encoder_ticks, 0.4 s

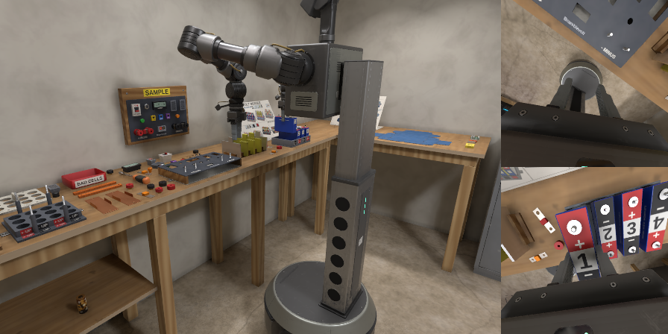R joints 108 52 -126 94 -68 10 -47, 517 -449 1023, -1 0 -100, -4 -100 0, 40. L joints 108 25 -120 135 -63 -3 34, 381 189 1032, 0 0 -100, 34 -94 0, 46. Torso joints 845. Base. Camera -533 1231 1321, 60 -74 -30, -78 -62 0
3279,2639,613,3122,1275,2156,1512,40,3275,2333,688,3581,1327,2013,2440,46,845,0,0,2048

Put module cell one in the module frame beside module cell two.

3234,2634,612,3095,1309,2138,1489,0,3275,2335,687,3584,1327,2010,2441,46,845,0,0,2048
